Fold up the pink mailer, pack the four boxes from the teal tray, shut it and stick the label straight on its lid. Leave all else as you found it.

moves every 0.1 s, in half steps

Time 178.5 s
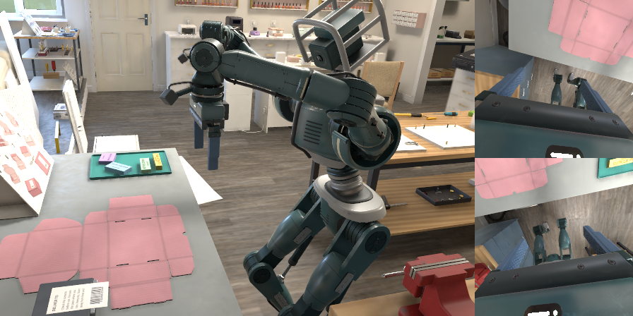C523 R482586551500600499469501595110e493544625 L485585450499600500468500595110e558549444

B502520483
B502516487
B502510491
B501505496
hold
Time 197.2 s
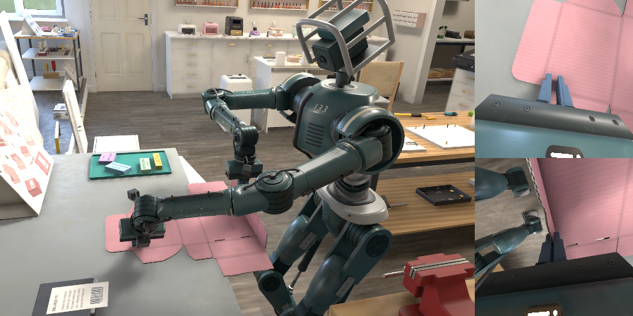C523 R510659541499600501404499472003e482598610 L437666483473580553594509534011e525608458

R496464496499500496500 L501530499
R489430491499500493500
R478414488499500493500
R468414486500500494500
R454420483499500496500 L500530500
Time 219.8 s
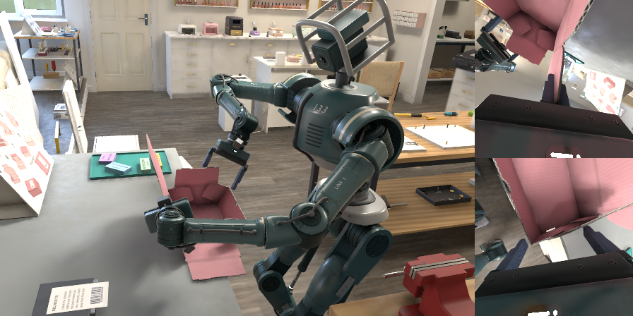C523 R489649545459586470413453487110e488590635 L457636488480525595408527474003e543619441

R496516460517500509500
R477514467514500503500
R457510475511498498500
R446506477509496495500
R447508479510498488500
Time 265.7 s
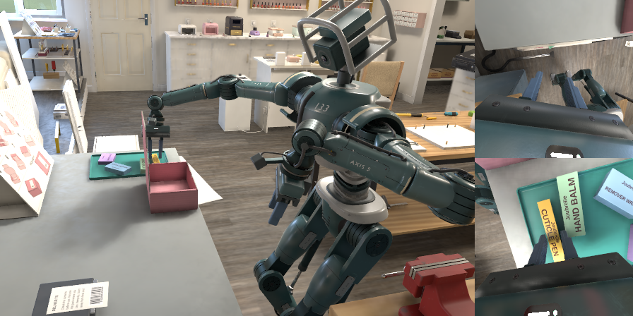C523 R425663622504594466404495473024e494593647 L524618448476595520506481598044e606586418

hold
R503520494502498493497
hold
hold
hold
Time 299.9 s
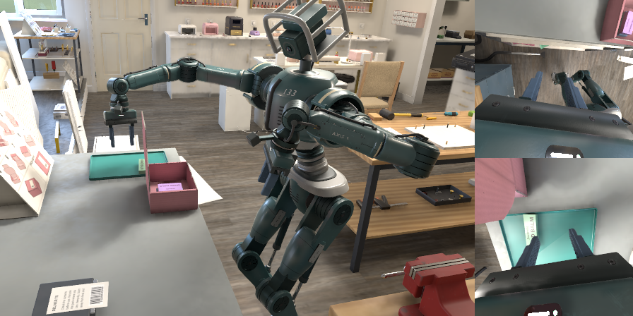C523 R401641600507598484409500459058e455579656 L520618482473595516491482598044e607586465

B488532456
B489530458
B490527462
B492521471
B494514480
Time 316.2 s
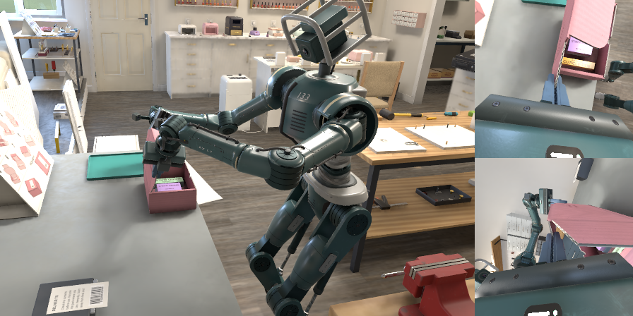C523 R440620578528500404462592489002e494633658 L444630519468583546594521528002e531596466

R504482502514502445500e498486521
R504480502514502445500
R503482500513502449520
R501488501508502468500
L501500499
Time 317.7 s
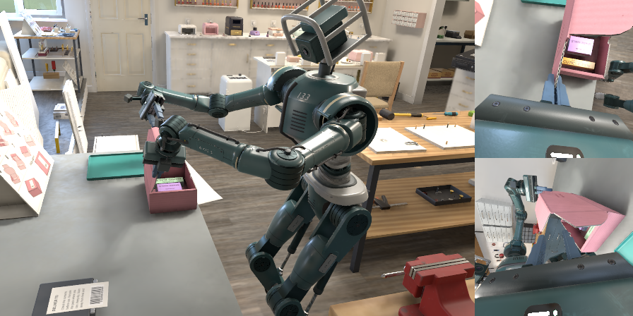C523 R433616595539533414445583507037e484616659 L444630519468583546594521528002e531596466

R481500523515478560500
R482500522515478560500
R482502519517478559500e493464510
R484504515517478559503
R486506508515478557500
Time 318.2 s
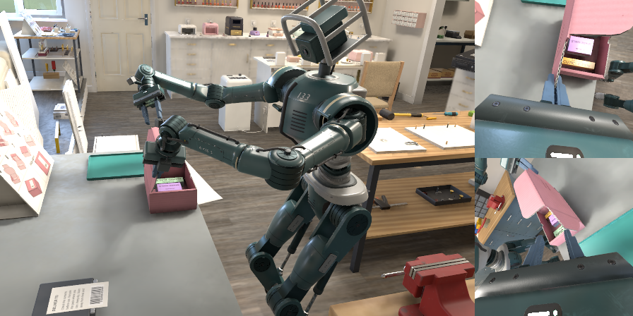C523 R428616600528564428409541500040e481606660 L444630519468583546594521528002e531596466

R487506501514478558500
R490508495515478560500
R492510494517478559500
R493510493515478557500
R493510493514480553500
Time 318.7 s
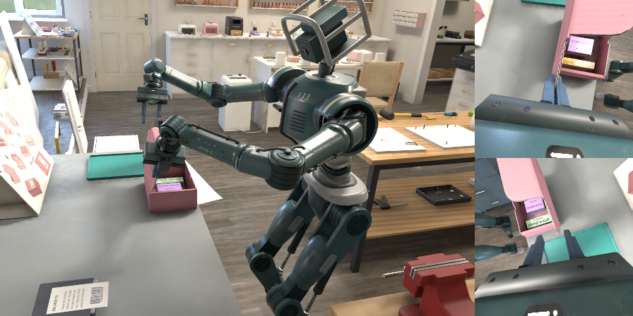C523 R426619598501581442402488482040e483606665 L444630519468583546594521528002e531596466

R497506494509488533500
R499502499502496511500
hold
hold
hold
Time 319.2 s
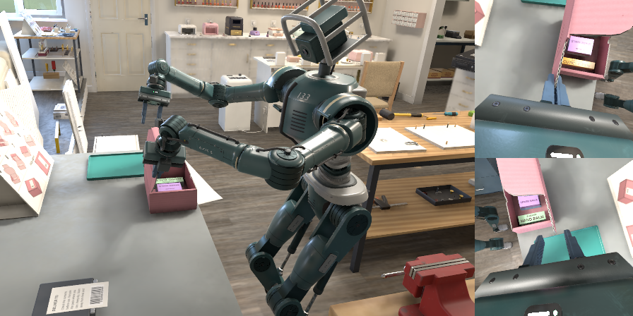C523 R425619598495583444405479478040e484607667 L444630519468583546594521528002e531596466

R496524487499500499492
R491548476500498500484
R490558471500498500500
R489552474
R495532486
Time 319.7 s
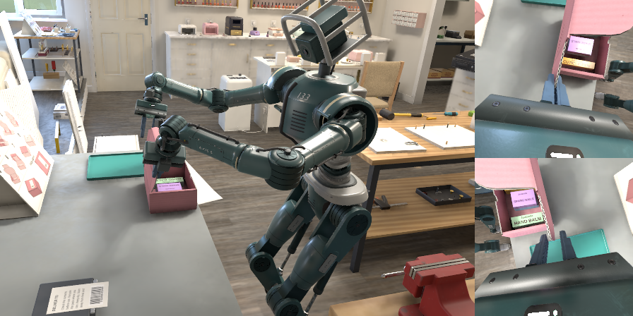C523 R423631592496582443405480477024e484612663 L444630519468583546594521528002e531596466

R499510496
hold
R500500500500500500476
hold
hold
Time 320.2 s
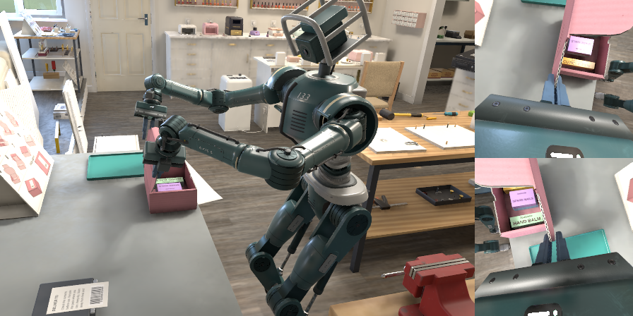C523 R423632592496582443405479477006e484612663 L444630519468583546594521528002e531596466

hold
hold
hold
hold
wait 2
R510500502494526500500 L508502506506474500500
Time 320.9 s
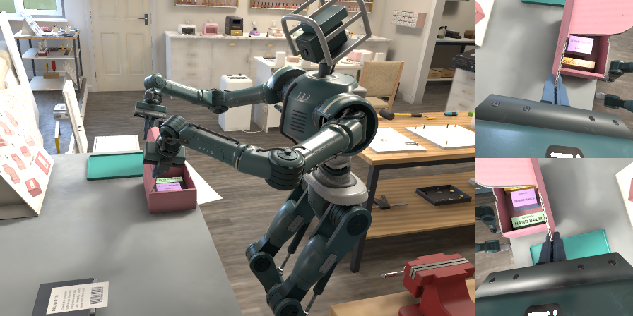C523 R423632592496582443404480479002e484612663 L444630519466582546593521531002e531596466

R521502502490550498500 L518504510511448503500
R527502499487558498500e541518558 L525504515513442505500
R526502495486558497500 L524506516513442502500
R524504494487558495500 L518508519514440500500
R524504491487560495500 L518508522514440500500e501498499
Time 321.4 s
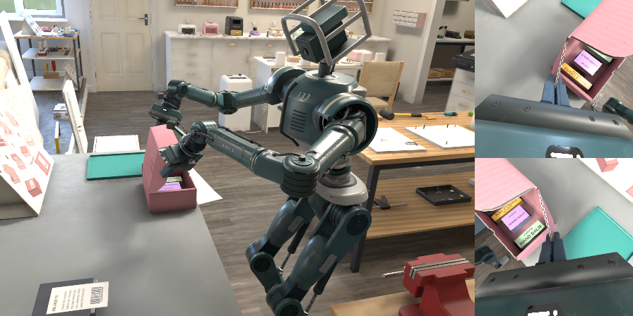C523 R430633592466576445408483534002e494617676 L450632523442576529561517578002e539597459

R523504487487560495500 L515506525514442500500
R522504485487558495500 L512506524513440502500
R519504482487558495500 L508504526513440502500
R518504481486558497500 L505504528513440502500
R516504479484558498500 L502504528513440505500
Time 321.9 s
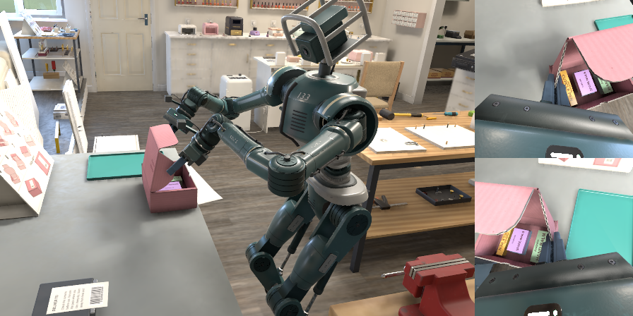C523 R436634588441572463441493580002e495623673 L453632530430572500508508599002e532601465

R515504478484558501500 L502508528513440507500
R513506476483558502500 L502510528512442510500
R513508479481554506500 L503512527512446516500e457524562
R517518489481534521500 L509520519506466527500
R521528502483512535500 L518530510496488537500
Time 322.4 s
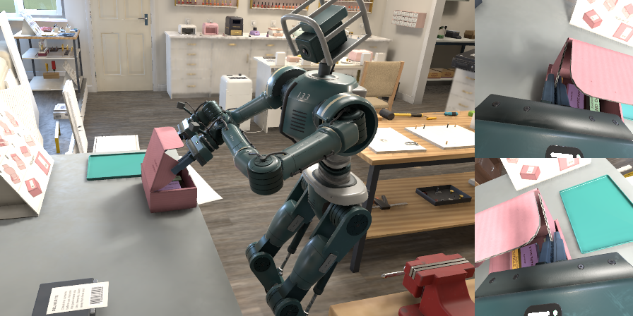C523 R440637583421559481480504598002e495633660 L454636536423558474466497594002e521607479

R522532506486500541500 L521536505490498542500
R520534506487500542500 L518538505492500544500
R515536505487500542500e557528537 L516540502492500544500e514538506
R511534503489500538500e550524527 L513538502493500539500
R506522503492498524500e529512514 L507526502496502523500
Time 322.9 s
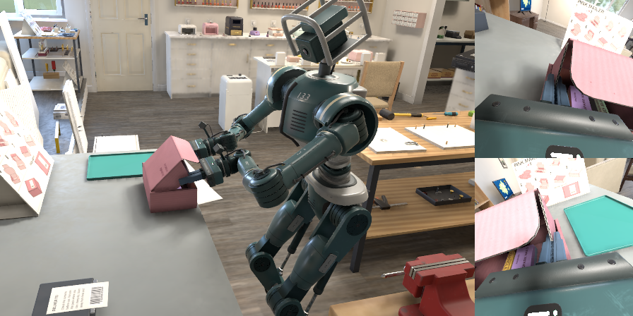C523 R445646585405522476477507597002e511642671 L459644537407521470468494594003e525618481

R500508500 L501512501501502507516
hold
R499500499 L500504500
hold
L504498502
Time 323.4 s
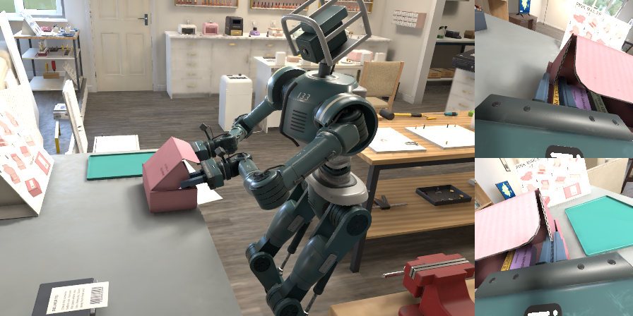C523 R445646585405521476477508597002e512642672 L459645537407521471469492595019e525619481

L531492509
L559486516497500497500
L554482502489506491500
L529482481478514482500e507460463
L507480463471520475500e513438447
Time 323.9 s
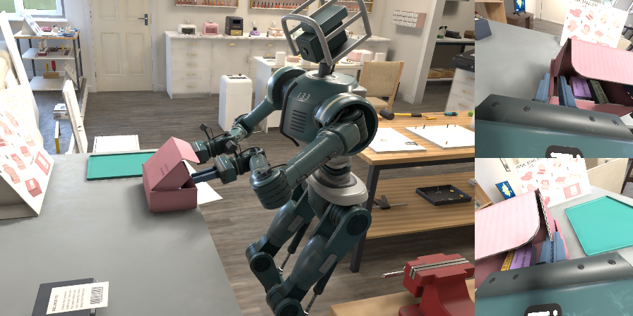C523 R445646585405521475477507597002e512642672 L469641536407527475475506597019e527617478

L496476460468522469500e517428443
L491470467469524464500
L489466480470526462500
L489464486471526464500
L489462488473524462506
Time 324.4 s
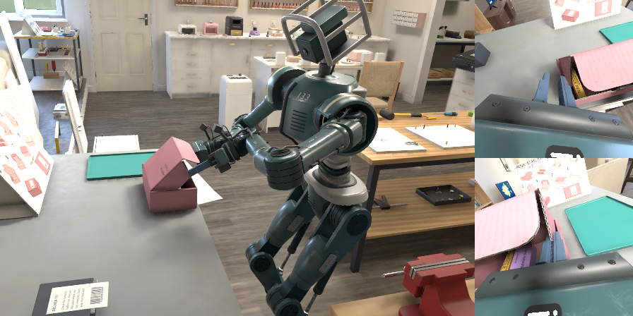C523 R445646585405521476477507597002e512642672 L467632529415551485505537593019e531597466

L489462497474526461500
Re500500500 L490466504479528460516e499430499
L491468514484530460500e496436507
L492468524487530460522
L495472532491532459500
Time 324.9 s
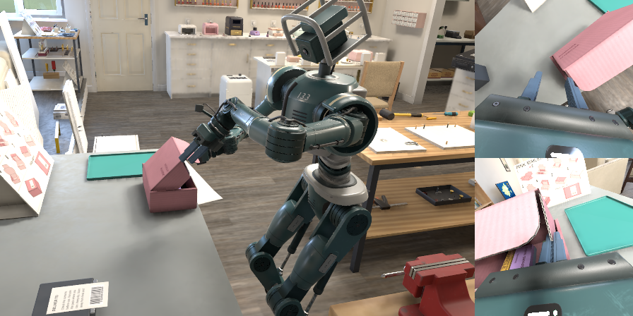C523 R445646585405521476477507597002e512642672 L464623533436577494544542579051e530580466

L495472538494532459523
L493474545494534459500
L493478551494534459509
L487488562494536459500
L484498573493538460500
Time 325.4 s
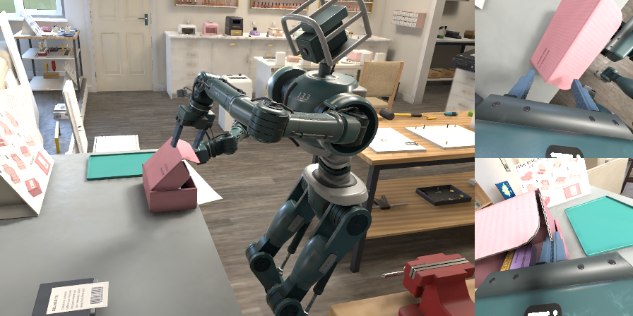C523 R445646585405521476477507597002e512642672 L462617547471596505580521557073e520573479

L482504583493538463500
L479506586491536464500
L478508581491536467500
L479506574492534469500
L487504551496522479500
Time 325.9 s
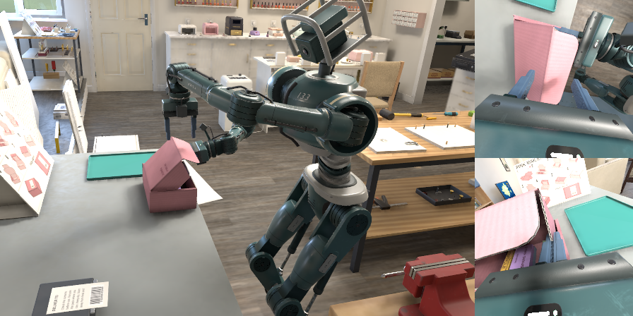C523 R445646585405521476477507597002e512642671 L456618569505600502596495526073e507574512

L495502521499508493500
hold
hold
hold
hold
L496522498500498500497
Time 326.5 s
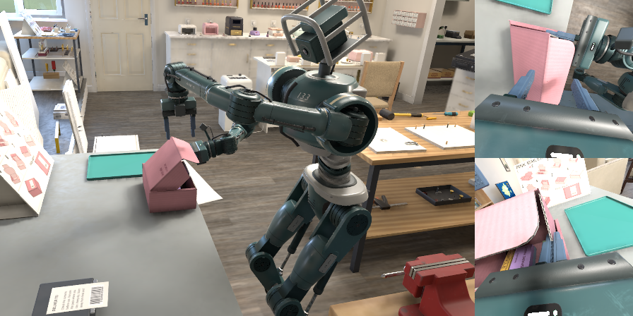C523 R445646585405521476477507597002e512642671 L456619570505600502597494525073e506575517

R500500500500500500516 L493542501500496497495e497516506
L491550503500494497500
R506498503 L491546503501494499500
R536492510 L496532501500496497500
R560486520499500499500
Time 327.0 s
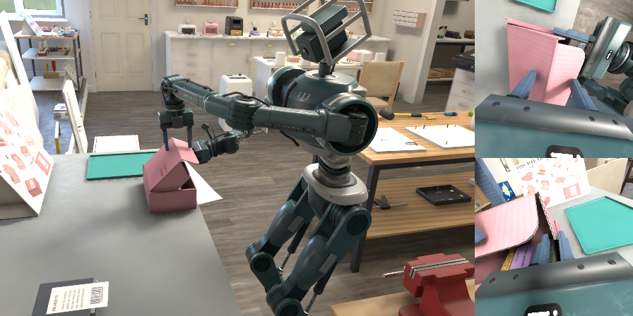C523 R448645585405521476477507597018e513642673 L454629570507600502595492529068e505580518

R540482542499490487500 L501502501500500500500
R501480559501480477500
R470482564501472469500
R454486559501468463495e490348592
R448494538501470463500e484376553
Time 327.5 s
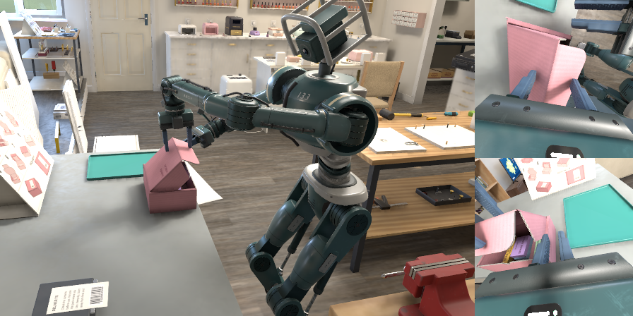C523 R448641600419541459461514591017e514617694 L454629570507600502595493529068e505580518

R444504511500474465500e477432513
R445510491500474465496
R444514484500474465500
R443516480501474466500
R439518475500470465500e441514446
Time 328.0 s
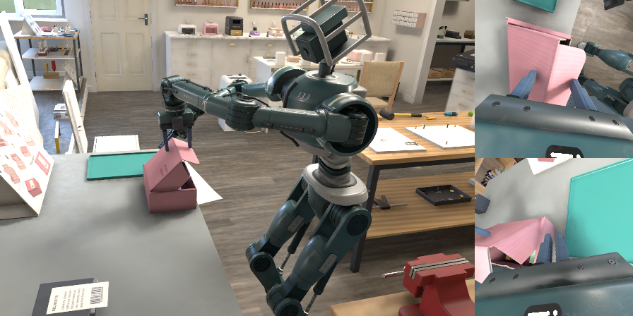C523 R432644599448563442446528579008e504607692 L454629570507600502595493529068e505580518

R434520474500468462500
R439522470500468462492
R447524464501470466500
R453528462501474469500
R463532458501480477500
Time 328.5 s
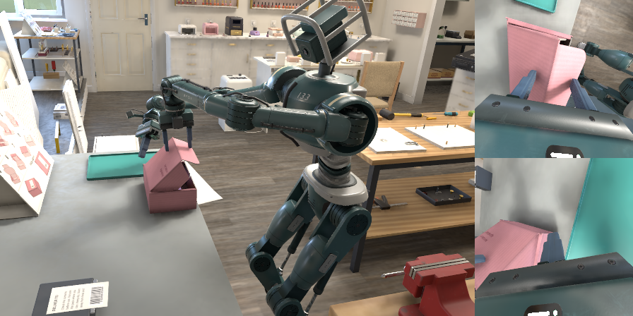C523 R417649589491574433438549562000e486612667 L454629570507600502595493529068e505580518

R473534454502486482500
R477536453502488484500
R488536440500490486500
R510538420502494490500
R528532413502498496500 L500506500498500507495
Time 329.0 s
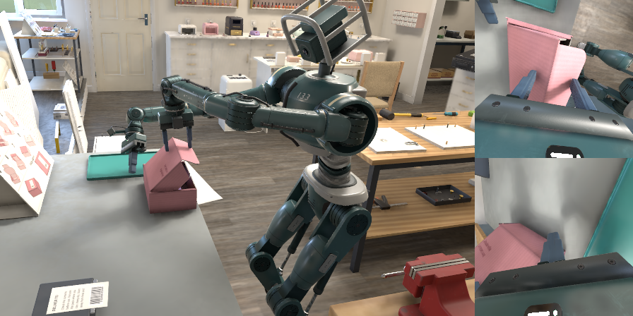C523 R414658572509574433439557554000e478611639 L454629570507600502595493529068e505580518

R539522430 L499514499494500520500
R535510459500500500500 L499522499489498529494
R517504484 L499524499489500532500
R504500496 L496524498492500529494e505490476
Re498494504 L493522498494500525500
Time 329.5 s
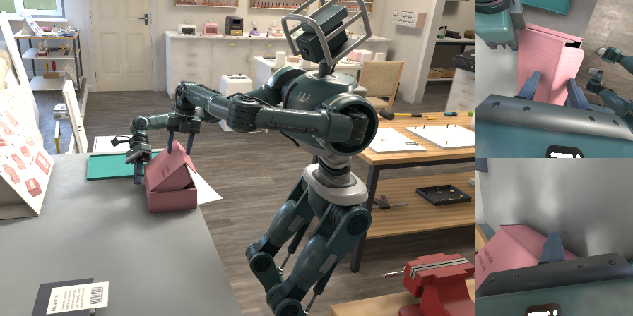C523 R421661562510574433439557555000e479615638 L454634570482598494594519529052e506578512

L493518498495500521493
R499500501 L493516498495500518500
L494516497495500513500
L497512497497500508500
L501510499497500506497
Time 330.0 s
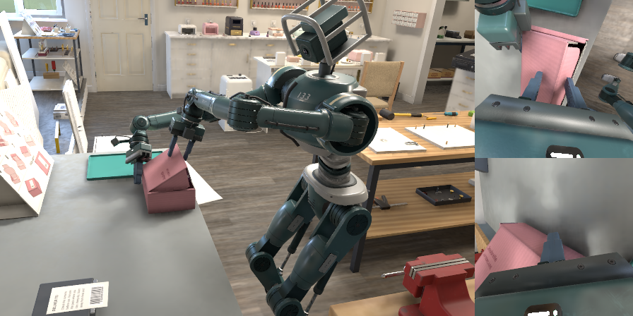C523 R421661562510574433439558554000e479615638 L453638570467594490590534527045e507578510

L503516500498500507496
L507522502498500507500
L507522502498500504500
L507520502499500496510
L510518502503500483500
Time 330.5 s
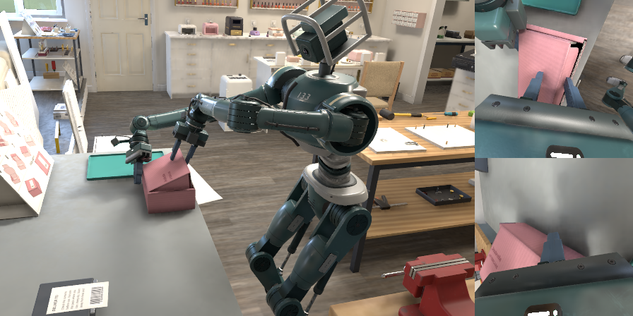C523 R421661562510574433439558554000e479615638 L454642570464592489588538527046e506579510

L511514503508500476518
L514514503509498472500
L517516503509498472505
L514520503508500473500
L508522503506500478500
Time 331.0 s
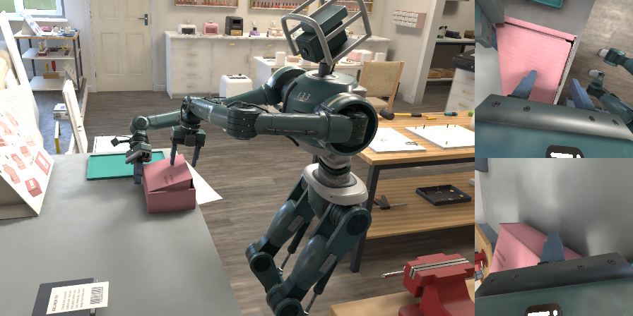C523 R421661562510574433439558554000e479615638 L458646571485599496594515529066e506584511

L507524502505500482500
L504522502505500487500
L501520501503500492500
L500516500
L500510500
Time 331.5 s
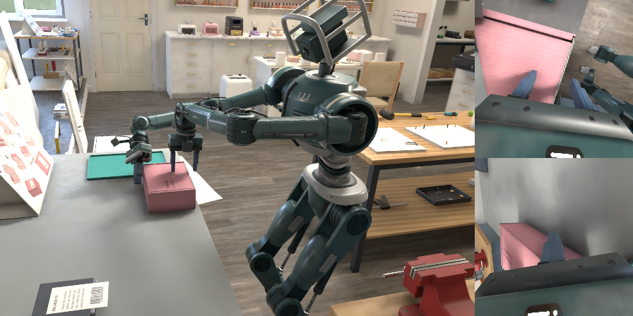C523 R421661562510574433439558554000e479615638 L458651571495600499595505530066e506589512

hold
hold
L500506500
L500510500
hold
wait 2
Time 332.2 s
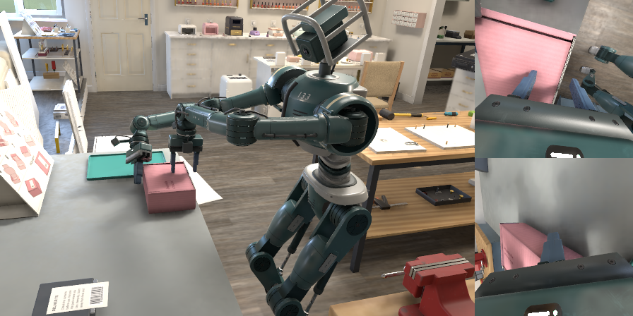C523 R421661562510574433439557554000e479615638 L458651571494600498595506530066e506589512

R477488525 L500472497e502478496
R455472551 L500440486500500500497
R455454569 L497438450497500511500
R471448580499500499510 L494460412495502518500
R486450593496504496508 L489472389494502522500
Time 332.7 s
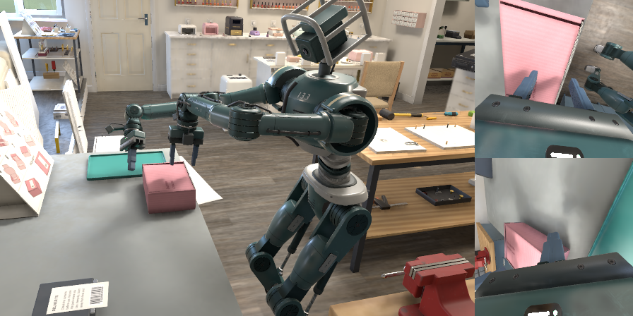C523 R412652576510573433439558554003e477608640 L458641561487599496595514529063e508581501

R500456599492506491509 L488478385494502522494e540476402
R514458602490506490500 L489480386494500522500e547480407
R522458603490506490512 L491482385492500524500e551484414
R532458601493506493500 L490484381492500524500e558490415
R541456596499506496507e544490602 L488484382492502524494e559492420
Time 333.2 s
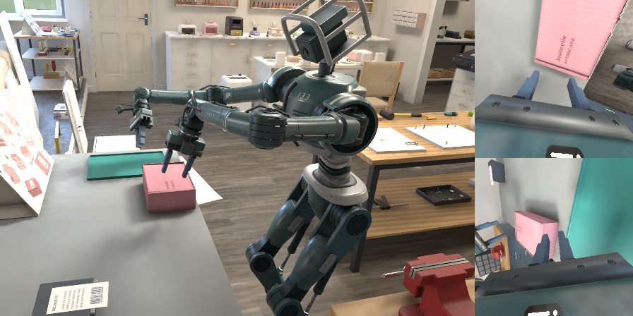C523 R416641604511567427447567553018e483608663 L455635529465593491589536527057e521577476

R554458592504506499500e555484605 L488488382492502524500
R564458585508508503508 L488490382494500525500
R574458576514506506500 L490492381494500525497
R581460566520504509507 L491494382492500524494
R590464555525504509500 L491496382492500524500
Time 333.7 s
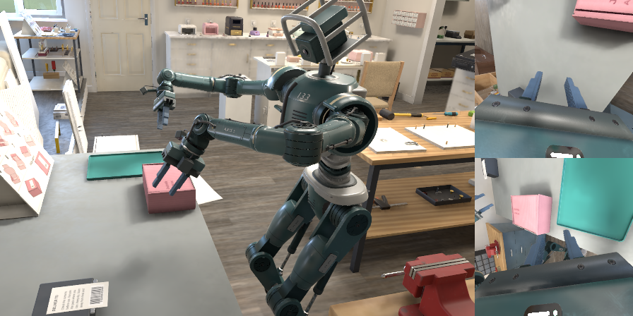C523 R434629626504575434448558563041e501601690 L452632497444582485578558523045e541579458

R595466545529502511503 L488498382492500527497e569516460
R601470534534500512500 L488498382492502527500e569514465
R605474525536500512500 L489500384492502524497
R610476518539498513500 L491502379492500524500
R603478510538496511500 L490504381494500525500
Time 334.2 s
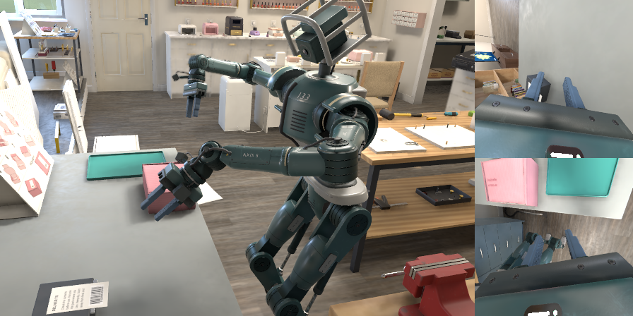C523 R462621636493592461444528578044e522589705 L449632464427565481563576517039e559584449

R562488505522498506500 L488506382494500525500
R518496502 L488508382494500525497
L488512382494500525500
L491512382492502527500
L491514382492502527500
